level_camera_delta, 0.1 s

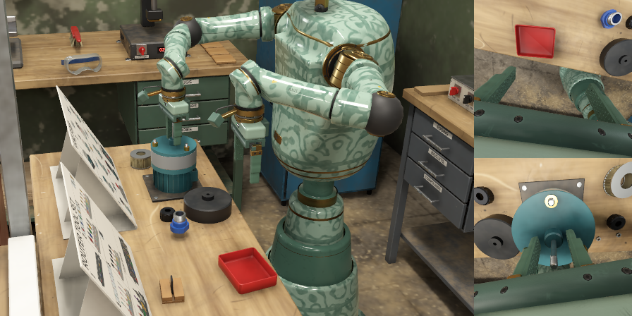R -151 818 1761, 0 100 0, -46 0 89, 41. L 48 716 1397, 0 100 0, -29 0 96, 110. Base. Camera 979, 2 45 90, 100 -4 0

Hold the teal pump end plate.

R500506501499500500500 B500500500
